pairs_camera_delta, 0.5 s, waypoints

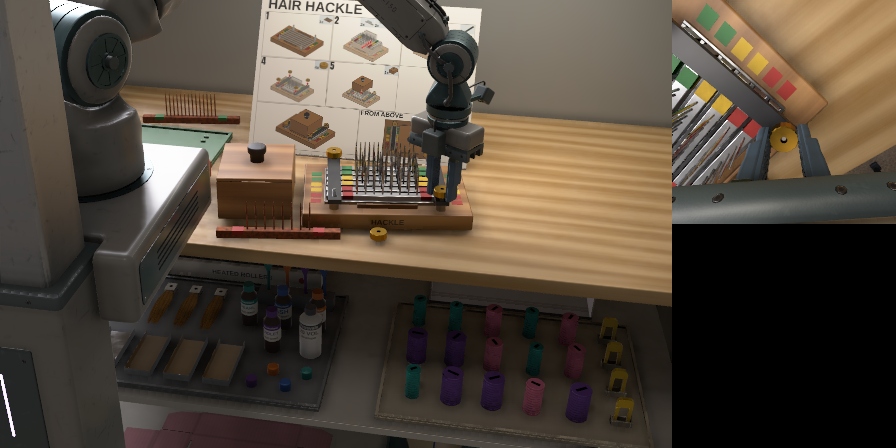R 173 -56 1420, -1 87 49, 75 34 -57, 26. Base. Camera 716, 2 -87 -49

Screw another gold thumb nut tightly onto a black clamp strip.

position x=+0 y=+0 z=+0 rotation rx=+0.0 ry=+1.0 rz=+0.6 grip=+15 | base forward=+0 left=+0 turn_left=+0.0
